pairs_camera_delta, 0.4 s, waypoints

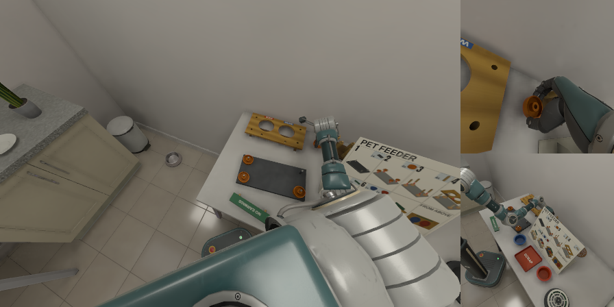R 477 -60 824, 15 62 77, 71 -61 36, 46, tips 15 14 124, 24 75 125, 6 75 125, -9 41 59, -21 40 54. Base. Camera 726, 0 -50 -86

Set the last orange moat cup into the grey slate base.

position x=-57 y=+29 z=-55 rotation rx=+0.5 ry=-5.6 rz=-8.7 grip=-15 thumb thumb_x=+1 thumb_y=+20 thumb_z=-3 index index_x=-1 index_y=-10 index_z=-2 middle middle_x=+0 middle_y=-9 middle_z=-3 ring ring_x=+0 ring_y=+1 ring_z=-2 little little_x=+0 little_y=+0 little_z=-2 | base forward=+0 left=+0 turn_left=+0.0
